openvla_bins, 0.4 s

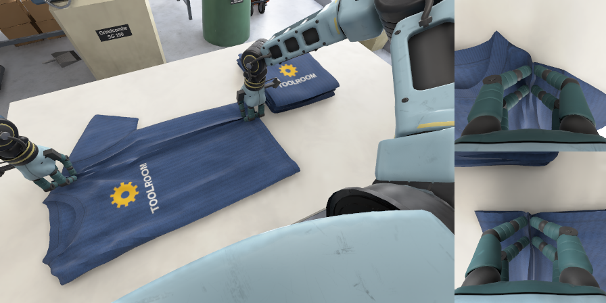R 78 -127 691, 0 51 86, 40 79 -47, 1, tips 19 -11 129, 19 7 128, -19 9 129, -19 -8 129. L -465 76 568, 0 51 86, -40 -79 47, 1, tips 19 11 129, 19 -6 128, -19 -8 129, -19 8 129. Base. Camera 542, 0 -52 -86

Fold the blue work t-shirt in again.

130 127 119 128 128 128 0 128 128 128 128 128 128 128 128 128 128 128 128 129 126 120 128 128 128 0 128 128 128 128 128 128 128 128 128 128 128 128 128 128 128
